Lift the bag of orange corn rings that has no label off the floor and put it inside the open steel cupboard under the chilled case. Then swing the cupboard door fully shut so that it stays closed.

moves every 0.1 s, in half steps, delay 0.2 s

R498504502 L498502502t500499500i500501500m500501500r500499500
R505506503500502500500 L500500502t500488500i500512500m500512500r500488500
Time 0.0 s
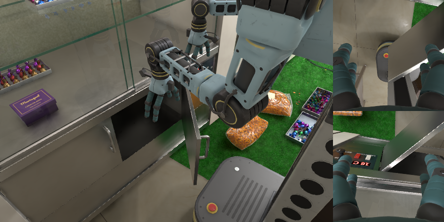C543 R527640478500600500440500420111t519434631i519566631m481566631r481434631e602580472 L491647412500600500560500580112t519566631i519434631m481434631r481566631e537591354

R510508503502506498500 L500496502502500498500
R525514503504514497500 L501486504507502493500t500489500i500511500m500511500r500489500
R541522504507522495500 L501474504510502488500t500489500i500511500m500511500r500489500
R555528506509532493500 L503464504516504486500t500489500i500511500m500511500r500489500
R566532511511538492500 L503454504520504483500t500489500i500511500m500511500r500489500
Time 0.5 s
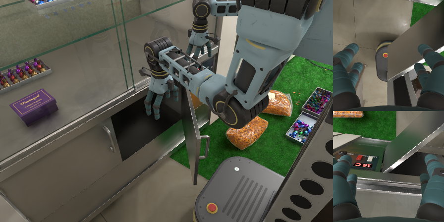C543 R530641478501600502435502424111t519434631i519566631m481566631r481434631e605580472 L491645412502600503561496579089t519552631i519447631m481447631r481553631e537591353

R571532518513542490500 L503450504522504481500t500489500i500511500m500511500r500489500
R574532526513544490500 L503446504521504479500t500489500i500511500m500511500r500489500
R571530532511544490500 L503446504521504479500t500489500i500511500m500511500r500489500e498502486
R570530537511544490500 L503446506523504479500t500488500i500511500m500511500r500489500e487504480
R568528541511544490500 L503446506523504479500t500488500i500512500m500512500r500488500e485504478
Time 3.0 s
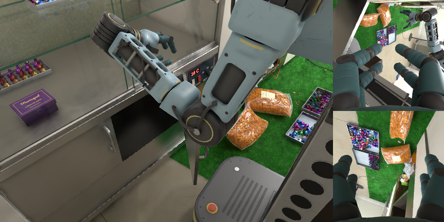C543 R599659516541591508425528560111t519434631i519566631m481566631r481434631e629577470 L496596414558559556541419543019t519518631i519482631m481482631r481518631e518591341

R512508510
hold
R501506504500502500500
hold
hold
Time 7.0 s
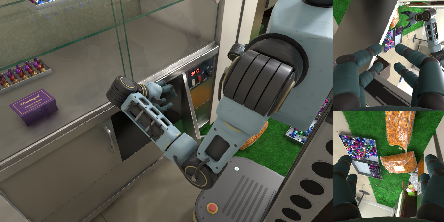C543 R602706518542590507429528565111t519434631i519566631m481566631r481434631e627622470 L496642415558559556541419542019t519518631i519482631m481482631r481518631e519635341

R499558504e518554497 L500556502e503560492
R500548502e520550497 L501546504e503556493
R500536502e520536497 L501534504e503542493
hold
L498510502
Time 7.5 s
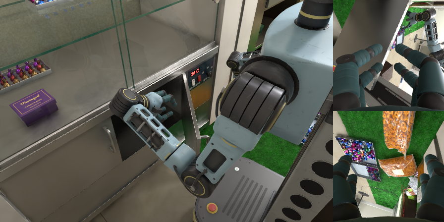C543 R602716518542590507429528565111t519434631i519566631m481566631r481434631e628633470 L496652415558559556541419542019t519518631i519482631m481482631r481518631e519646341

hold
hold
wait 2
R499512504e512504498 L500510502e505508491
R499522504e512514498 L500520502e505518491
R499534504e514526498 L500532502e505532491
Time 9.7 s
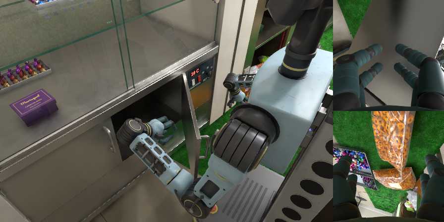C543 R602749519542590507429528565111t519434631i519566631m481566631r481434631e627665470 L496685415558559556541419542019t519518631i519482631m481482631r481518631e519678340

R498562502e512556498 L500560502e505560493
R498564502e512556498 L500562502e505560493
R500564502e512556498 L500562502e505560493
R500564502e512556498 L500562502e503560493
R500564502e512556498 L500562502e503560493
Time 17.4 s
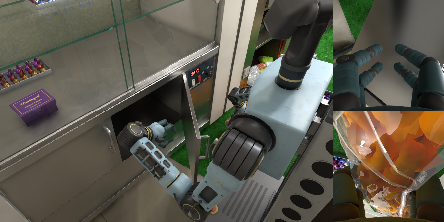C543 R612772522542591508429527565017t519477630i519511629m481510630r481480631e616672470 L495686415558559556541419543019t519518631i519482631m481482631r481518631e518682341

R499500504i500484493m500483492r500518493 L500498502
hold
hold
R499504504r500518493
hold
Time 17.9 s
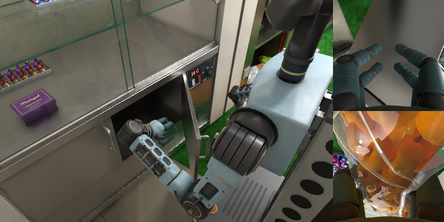C543 R612770522542590508429527565016t518478630i519510629m481510630r481480631e614669470 L496685415558559556541419543019t519518631i519482631m481482631r481518631e519679341

hold
hold
hold
hold
R496490503500498500500r500518493 L505500507
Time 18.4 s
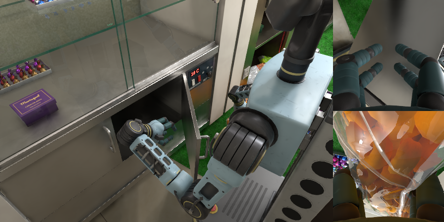C543 R612770522542590508429527565016t518478630i519510629m481510630r481480631e615669470 L495684415558559556541419543019t519518631i519482631m481482631r481518631e519679341

R492472499498496500500 L514500516e500500488
R482446490494494501500 L527496531502500500500e498500484
R471426482490490501500 L538496541e493498481
R460410473488488502500t500511497 L547494550e494498483
R453398466486486500500 L552494551e490498485
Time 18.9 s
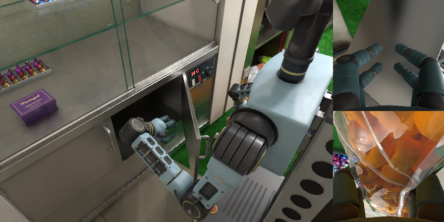C543 R610763520541591507427528562016t518478630i519511629m481510630r481481631e623668469 L499684419558559556541419542019t519518631i519482631m481482631r481518631e518679340

R448394461486488500500r500518493 L549496546e490498483
R446392461486488498500 L546496538e496500488
R446390463486490498500 L540498529
R449388467488492498500t500511497 L539500521
R452386473490494499500 L540502514
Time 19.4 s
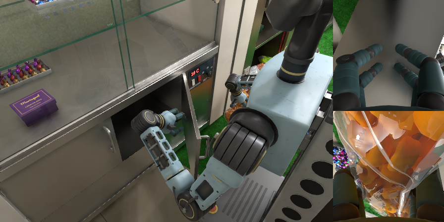C543 R600743513540592503422532553016t518479630i519511629m481510629r481481631e634663470 L508683427558559556541419542019t519518631i519482631m481482631r481518631e516678339

R455384480492498499500 L544502510
R458382486494500501500i500483493r500518493 L547502505
R460380491496504501500e511460535 L549502505
R461380497500506502500e513440551 L549502505
R464380501503510504500i500483492m500483492e515422561 L551502505
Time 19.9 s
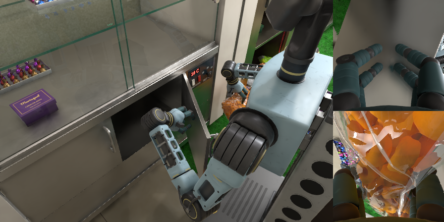C543 R592720508539592500420534550015t518479630i519511630m481510630r481481631e636659474 L517682429558559556541419542019t519518631i519482631m481482631r481518631e520680338

R464380503503512506500t501512496e515410563 L551504507
R464380503505516509500e512402559 L549502507
R466380503506518511500e512394555 L550502509
R464380503506520513500e513388549 L548502509
R464378501506522517500e510386541 L546504512
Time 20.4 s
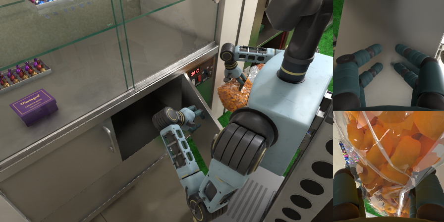C543 R585697508534594500423528557015t519479630i519510630m481509629r481481631e638643485 L527682430558559556541419542019t519518631i519482631m481482631r481518631e525680337

R462378499507524519500e512390531 L542502512
R461378495505524522500m500483492 L540502512
R458380492506524525500 L538502511
R456380488504522528500 L536502511
R453380484504520530500e507448505 L534502513
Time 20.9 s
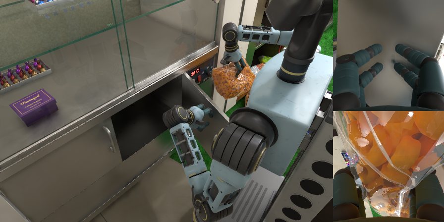C543 R577673507521598501429515569015t519479630i519510630m481509630r481481631e639625491 L535683432558559556541419542019t519518631i519482631m481482631r481518631e529681337

R453382480502518530500e507450505 L532502514
R454384474503516532500e504464501 L533502516
R453388466501512532500e501478504 L533502516
R454392460499508533500e491488507 L533502516
R453398452497502533500e479496511 L533502516
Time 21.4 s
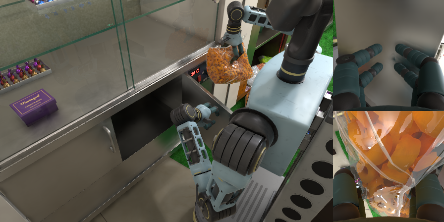C543 R568650502501600502436499577015t519479630i519510630m481509630r481481631e640618492 L542682434558559556541419542019t519518631i519482631m481482631r481518631e532681339

R452404444496496531500e472502516 L531502518
R453410436496490529500e460500518 L533502520
R453414428497484525500e456494520 L531502520e512498496
R454422420497476521500e447488522 L531502518e514498500
R455428413500470516500e439482523 L529504518e508502497
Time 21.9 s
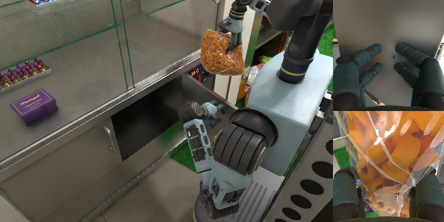C543 R558631491481598500436487576015t519479630i519510630m481509630r481481631e634617494 L548682437558559556541419542019t519518631i519482631m481482631r481518631e535681341

R459438411504464512500e429476524 L524502515e514502500
R463444410507462507500e420470523 L514502512e512502496
R468454416510460503500e420464519 L498504500
R473462421514460498500e419454515 L480506489
R475468427516460496500e417448510 L454508472
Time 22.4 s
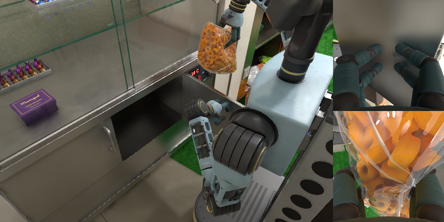C543 R550619473473596498422480559015t519479630i519510630m481509630r481481631e622613499 L552682439558559556541419542019t519518631i519482631m481482631r481518631e536681342

R478474432517460492500e416442504 L430512459t500506500i500493500m500493500r500507500
R481478436519462491500e419440499 L406520451t500518500i500481500m500481500r500519500
R481482440521462489500e421440495 L391530447t500529500i500470500m500470500r500530500
R482484444521462489500e424436489 L382538448t500536500i500463500m500463500r500537500
R480488446518462487500e429436486 L374544449t500530500i500466500m500466500r500534500
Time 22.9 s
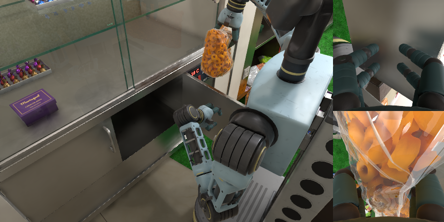C543 R546614459478598503408478534015t519479630i519510630m481509630r481481631e608604500 L539685432558558556541419542049t519533631i519468631m481468631r481532631e531681336

R480490446516462488500e435434481 L370548450t500519499
R479492448516462488500e436432475 L370550450t500510499
R479496448516460488500e437434471 L368550450
R477498449514460488500e441436468 L367550448t500503500
R475502449512460488500e445438465 L369548446499500504500
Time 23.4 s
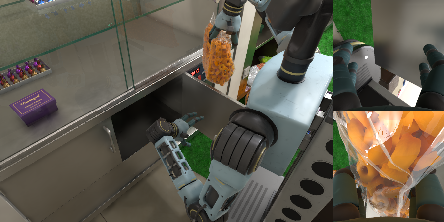C543 R542612449485598510401484506015t519479630i519510630m481509630r481481631e596593496 L514694421559558556541419541112t519565631i519435631m481435631r481566631e522679330

R475506449510460488500e448440463 L373546441495498507500
R475508449508458489500e452444462 L379540430490494516500
R475512449507458489500e454446458 L384534422485492522500
R473516451505458489500e456450458 L390530410480490529500
R473520453505458489500e456454458 L394526406478488533500
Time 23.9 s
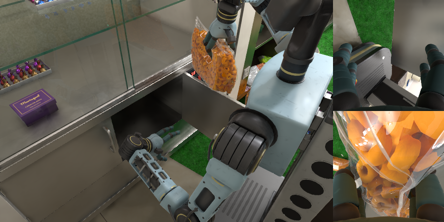C543 R537613438489598514403493478015t519479630i519510630m481509630r481481631e588583491 L489702409554563555545423545112t519566631i519434631m481434631r481566631e512676325

R471524456503458490500e450468461 L395524402477488536500
R472528458503456490500e444482463 L397524401477488536500
R470534460503456490500e439494466 L397524401475488536500
R469540464501456492500e439502468 L395524402475488536500
R466546471501456492500 L397524403477488536500
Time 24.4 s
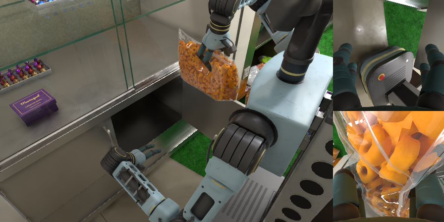C543 R532618429493599514413501451015t519479630i519510630m481509630r481481631e580579485 L468707389533581548556442559112t519566631i519434631m481434631r481566631e507671315

R466550476501458494500 L402524407477488536500
R469548484503464493500 L421520424482490529500
R476540489501472496500 L442514444485492522500
R485526496502482498500 L465510467
hold
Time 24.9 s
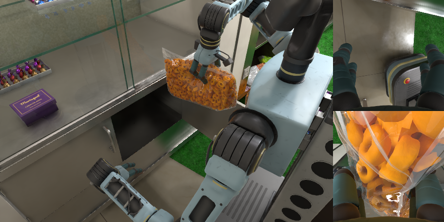C543 R526627424495599513429506430015t519479630i519510630m481509630r481481631e571583482 L450711372512592538561463570112t519566631i519434631m481434631r481566631e505666307

hold
hold
R500500502500500502500
hold
hold
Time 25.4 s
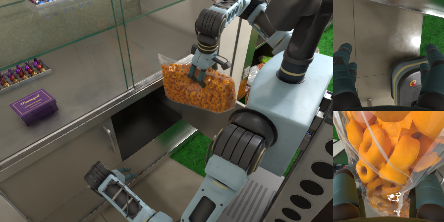C543 R525628423495599513432506427015t519479630i519510630m481509630r481481631e570584482 L448712370509593536561466571112t519566631i519434631m481434631r481566631e504665306

hold
hold
hold
hold
hold
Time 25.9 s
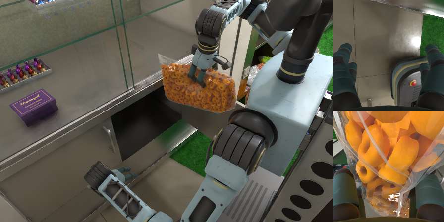C543 R525628423494599513432506427015t519479630i519510630m481509630r481481631e570584482 L448712370509593536561466571112t519566631i519434631m481434631r481566631e504665307

hold
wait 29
R495512505502496500500
R489530508504492499500
R478558513508484499500
R470584518512476498500
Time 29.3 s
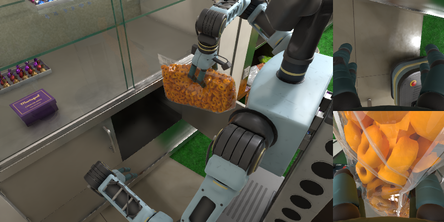C543 R525629423494599513433506426015t519479630i519510630m481509630r481481631e570585482 L448712370509593536561466571112t519566631i519434631m481434631r481566631e504665307

R464602519514468498500e461528483
R462612519516464498500e459530480
R462614517518462499500e459532480
R462616519518460501500e458534476
R460614520519458503500e460532475
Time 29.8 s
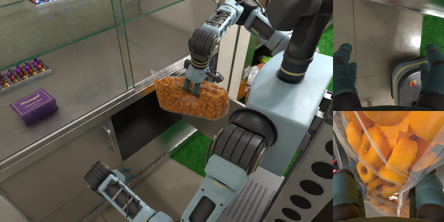C543 R519647427493598520447514416015t519479630i519510630m481509630r481481631e564592481 L448712370509593536561466571112t519566631i519434631m481434631r481566631e504665307

R457612522521456503500
R453608525521456505500
R450606529523456507500
R445600536523456507500
R439596543525458509500
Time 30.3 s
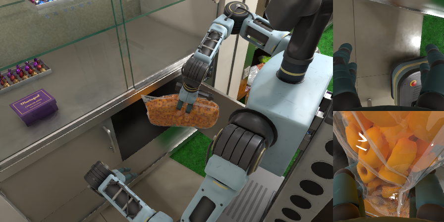C543 R510669431485594530472525407014t519479630i519510630m481509630r481481631e558600478 L448712370509593536561466571112t519566631i519434631m481434631r481566631e504665306

R435588556527460508500
R430584564530464510500
R429578573530468510500e474522471
R430572577530470512500
R431564583530472512500
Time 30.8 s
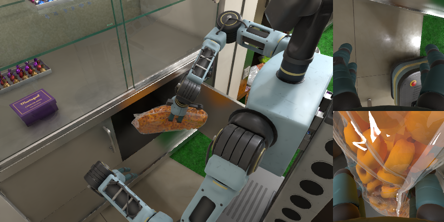C543 R498687440472587540495540409014t519479630i519510630m481509630r481481631e554607475 L448712370509593536561466571112t519566631i519434631m481434631r481566631e504665306

R433560584530472512500
R433556586532472510500e488544486 Le503500495
R433556584532470510500e497562494
R433554580532470510500e501572496
R434552576528470510500e506574497
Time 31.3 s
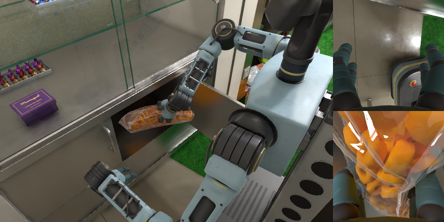C543 R484699456459576550509557419014t519479630i519510630m481509630r481482631e552614472 L448712370509593536561466571112t519566631i519434631m481434631r481566631e504665306

R439546565524472511500e507566495
R443540555521474509500e507564491
R446534546520476509500e504558487
R447532540518478510500e501550482
R444528534516478510500r500518493e499548478
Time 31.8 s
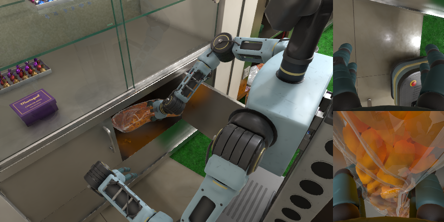C543 R471708469446566553520571432014t519479630i519510630m481509630r481482631e554628472 L448712370509593536561466571112t519566631i519434631m481434631r481566631e505665306

R444528532516476510500e498546474
R442530530513476508500m500483492e495546466
R441534528511474507500
R441534525509474505500
R443534522509472505500e492550443
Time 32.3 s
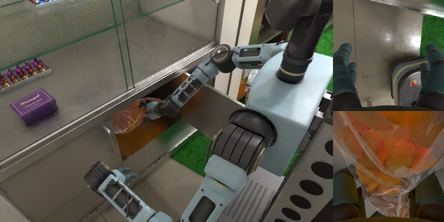C543 R460714475435558549526578443014t519479630i519510630m481509630r481482631e554638466 L448712370509593536561466571112t519566631i519434631m481434631r481566631e504665306

R452530519507476503500
R464528515504482501500t500511497r500517493
R477520511t500502500i500497498m500496498r500506497
Rt500484502i500521503m500522503r500484501
R492506503500498502500t500472501i500538502m500539502r500470500
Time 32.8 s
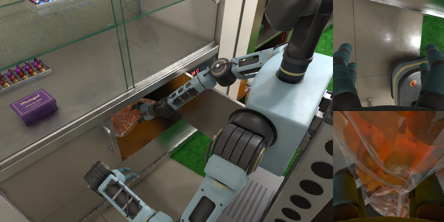C543 R450720479427555541534581452014t519480630i519510630m481509630r481482631e552646455 L448712370509593536561466571112t519566631i519434631m481434631r481566631e505665306

Rt499471500i500539500m500540500r500468500
Rt499482499i500534496m500534496r500476499
Ri500524495m500514498r500489499
Rt500499500i500516496m500504499
Ri500508498m500497501
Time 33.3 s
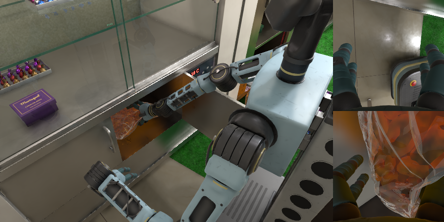C543 R449720479426554540534581452086t518449631i519552631m481552631r481451632e552647453 L448712370509593536561466571112t519566631i519434631m481434631r481566631e504665307

Ri500502499
Ri500497501m500497501
Ri500494501m500497500
Ri500492502
Ri500492502
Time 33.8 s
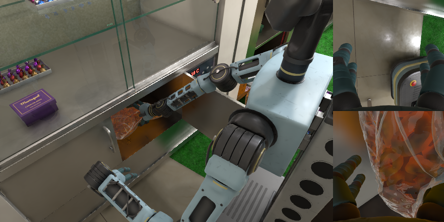C543 R449720479426554540534581452096t518449631i519562628m481551631r481449631e552647453 L448712370509593536561466571112t519566631i519434631m481434631r481566631e504665307

Ri500492502
Ri500493502
Ri500494502
Ri500495501m500501500
Ri500496501
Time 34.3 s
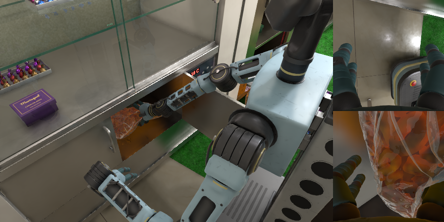C543 R449720479426554540533581452087t518449631i519552630m481549631r481449631e552647453 L448712370509593536561466571112t519566631i519434631m481434631r481566631e504665307

hold
Rm500501500
hold
Ri500500501
Ri500501500
hold
R498504500t500490500i500512500m500510500r500490500
R501502496500502498500i500514499
R508498487497502496500i500514499m500509500
R515494476497504494500i500509499
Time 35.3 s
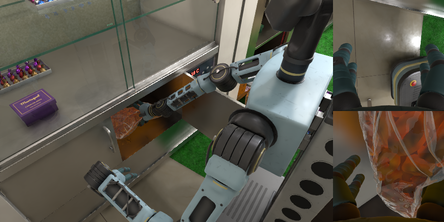C543 R450720479426554540533581452099t518442631i519557632m481556631r481443631e552647454 L448712370509593536561466571112t519566631i519434631m481434631r481566631e504665307

R524490466497506492500i500505499
R531486459497508492500
R536484455497510490500i500499500
R537482450497510490500i500498500
R539482448494510489500i500497500
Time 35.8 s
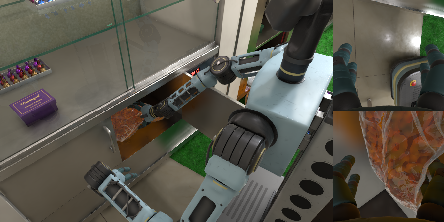C543 R454718472430558543535579450111t518439631i519566630m481561631r481439631e553642462 L448712370509593536561466571112t519566631i519434631m481434631r481566631e504665307

R541482450494510489500i500496500
R548476451492510487500i500496501m500498500
R558470455490512485500i500496501e502460530
R571460458488510484500m500499500
R584450466483510480500
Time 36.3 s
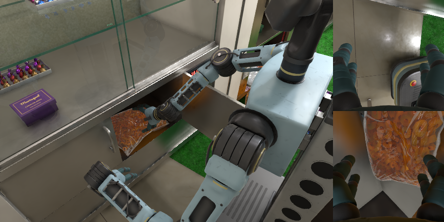C543 R463713462438564545537574444106t518439631i519562631m481560631r481439631e554636468 L448712370509593536561466571112t519566631i519434631m481434631r481566631e504665307

R595442470481510478500t500512500i500488500m500488500r500512500
R600438476479510477500i500488500
R602434478477508477500t500511500i500488500m500488500r500511500
R604430481477508477500t500511500i500488500m500489500r500511500
R605424483476508475500t500511500i500488500m500488500r500511500
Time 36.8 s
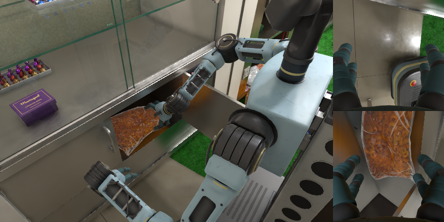C543 R481702456450577540542562433084t518450631i519551631m481550631r481449631e561626480 L448712370509593536561466571112t519566631i519434631m481434631r481566631e504665307

R605418487476508475500t500511500i500488500m500488500r500511500e551438547
R604412491476508475500t500511500i500488500m500488500r500511500
R601408498477508477500t500511500i500488500m500488500r500511500
R596406507475508477500t500512500i500488500m500488500r500512500
R593402515475510479500t500512500i500488500m500488500r500512500
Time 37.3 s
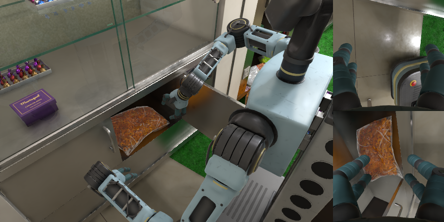C543 R502685453464589529546544423052t518466632i519535631m481534631r481464631e573615491 L448712370509593536561466571112t519566631i519434631m481434631r481566631e504665307

R588402524475510483500t500512500i500488500m500488500r500512500
R587402532478510485500t500506500i500494500m500494500r500511500
R585408543478512485500t500505500i500494500m500494500r500506500
R584416551478512485500t500502499i500498499m500498499r500502499
R583430559478512485500t500506498i500492498m500492498r500506498
